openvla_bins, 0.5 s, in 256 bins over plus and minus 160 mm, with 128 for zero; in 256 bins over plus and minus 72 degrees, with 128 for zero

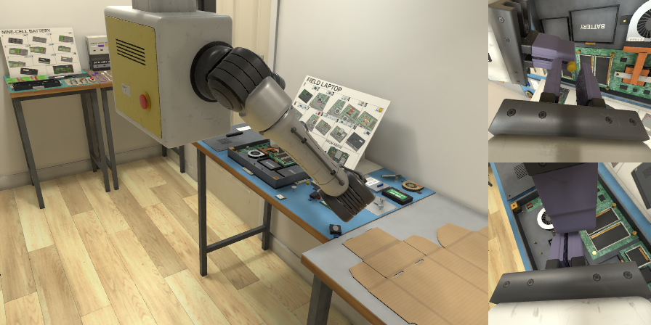R 116 -75 1342, -22 7 97, 97 -7 23, 2. L 120 -111 1355, 9 99 -6, -22 8 97, 23. Base. Camera 624, 3 -90 -44

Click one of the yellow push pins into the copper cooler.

128 128 128 128 128 128 0 128 128 128 128 128 128 2 128 128 128
